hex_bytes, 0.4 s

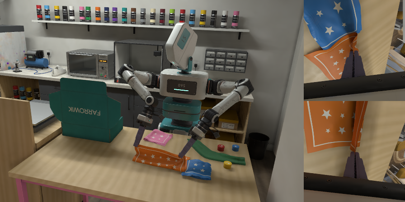R -62 670 1228, -30 88 -37, -33 -47 -82, 2. L 182 670 1130, -56 79 -22, -34 -47 -81, 2. Base. Camera 747, 1 32 95, 100 -4 0

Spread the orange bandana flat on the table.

80464D7E16F67F482EFFF7E965C7E772B80A866FFF800800800
